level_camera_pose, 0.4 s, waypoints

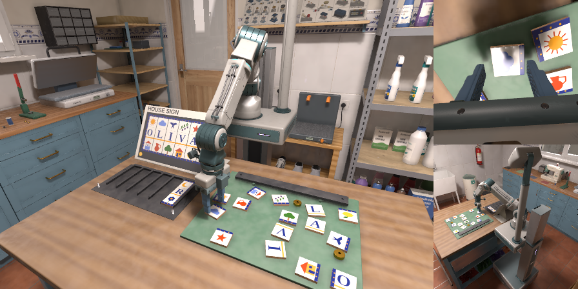R -24 481 585, 0 100 0, 62 0 78, 57. Base. Camera 531, -1 43 90, 100 3 0
R494620396500600500562500578057 B500500500

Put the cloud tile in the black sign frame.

R495627397
